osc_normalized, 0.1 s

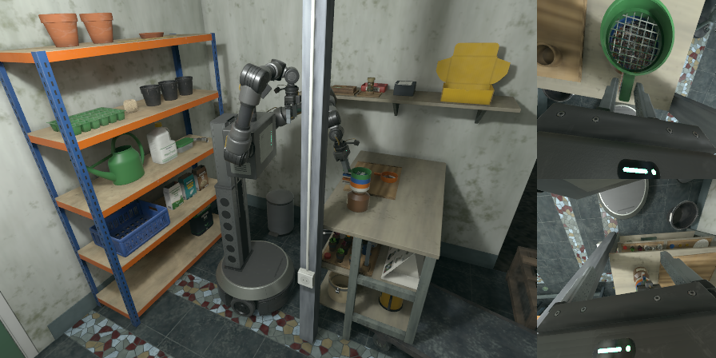R 285 -20 504, 0 0 -100, 0 100 0, 110. L 579 23 222, 34 -6 -94, -16 -99 0, 28. Base. Camera 691 -1516 969, -30 83 -47, 95 32 -4

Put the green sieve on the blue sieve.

[0.000, 0.000, 0.000, 0.000, 0.000, 0.000, -1.00, 0.000, 0.000, 0.000, 0.000, 0.000, 0.000, 0.17, 0.000, 0.000, 0.000]
